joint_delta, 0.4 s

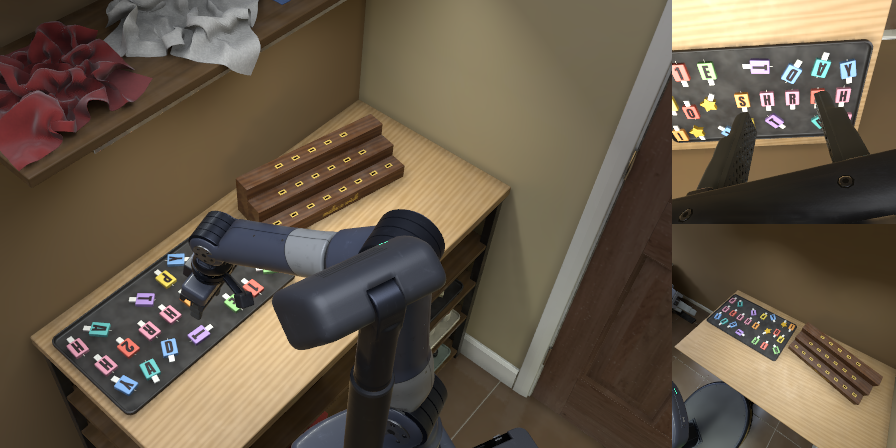R joints -38 12 97 -4 57 2, 390 238 295, 22 10 -97, -60 79 -6, 48. Torso joints 536. Base. Camera -463 421 1461, 59 -31 -74, -42 -91 4

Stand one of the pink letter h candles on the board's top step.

R454673418465405625490
